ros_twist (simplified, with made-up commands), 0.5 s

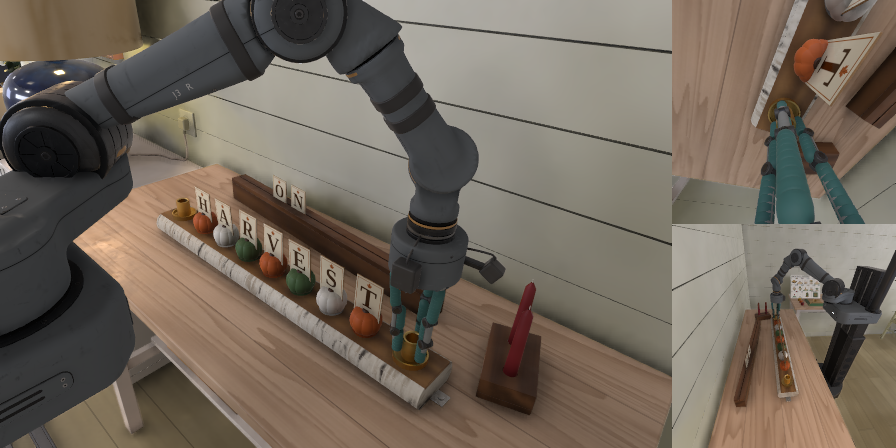R 493 -208 73, -1 0 -100, 40 92 0, 29. Base. Camera 22 -456 570, 66 57 -49, 67 -74 3

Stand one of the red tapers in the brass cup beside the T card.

twist: {linear: {x: 0.000, y: 0.000, z: 0.000}, angular: {x: 0.00, y: 0.00, z: 0.00}}
gripper: {position: 0.045}
cmd_vel: {linear: {x: 0.000, y: 0.000}, angular: {z: 0.000}}
